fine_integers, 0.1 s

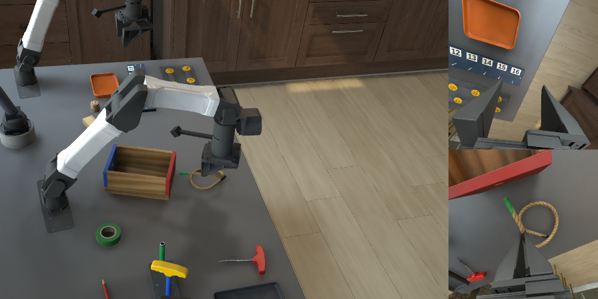R 462 -361 60, 0 -3 -100, 52 85 -3, 6. L 397 296 125, -1 -1 -100, 0 100 -1, 75. Camera 21 -1327 1075, 34 67 -66, 92 -38 9
46154,-36120,6042,8533,30181,-441,621,39653,29556,12458,51,-31343,224,7500

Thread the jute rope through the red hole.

45770,-36416,6023,9676,29836,-452,0,39660,29542,12458,45,-31342,224,7500
